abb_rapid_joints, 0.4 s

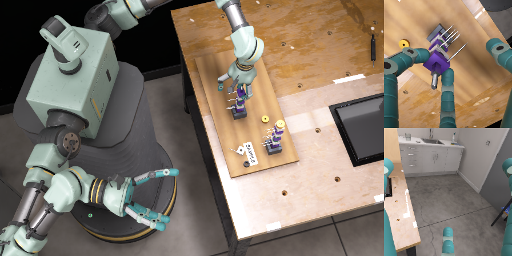R joints 32 95 17 141 -138 75 -31, 420 -372 563, 100 3 -7, 0 -94 -35, 142, tips 0 -82 147, 71 41 147, -71 41 147. L joints 113 35 -119 96 138 -86 91, 508 188 190, -6 -6 -100, -97 -23 8, 55, tips 0 62 147, 31 -18 147, -8 -5 146. Torso joints 429. Camera 583 -677 1749, -12 40 -91, 97 23 -2
T_ROB_R: MoveAbsJ [32.3,95.4,17.4,140.9,-138.1,75.2,-30.9], vmax, fine, tool0;
T_ROB_R: g_MoveTo 142.1;
T_ROB_R: Set_thumb [0.0,-81.8,146.7];
T_ROB_R: Set_index [70.7,40.8,146.7];
T_ROB_R: Set_middle [-70.7,40.8,146.7];
T_ROB_L: MoveAbsJ [112.5,34.6,-119.5,95.7,137.5,-85.6,90.5], vmax, fine, tool0;
T_ROB_L: g_MoveTo 55.1;
T_ROB_L: Set_thumb [0.0,61.9,146.7];
T_ROB_L: Set_index [30.7,-17.8,146.9];
T_ROB_L: Set_middle [-7.7,-5.1,145.7];
Set_torso [429.0];

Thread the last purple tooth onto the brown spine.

T_ROB_L: MoveAbsJ [112.5,34.5,-119.5,95.6,137.6,-85.7,90.4], vmax, fine, tool0;
T_ROB_L: g_MoveTo 61.9;
T_ROB_L: Set_thumb [0.0,61.7,146.1];
T_ROB_L: Set_index [43.7,-25.8,146.9];
T_ROB_L: Set_middle [-4.7,-1.1,146.7];
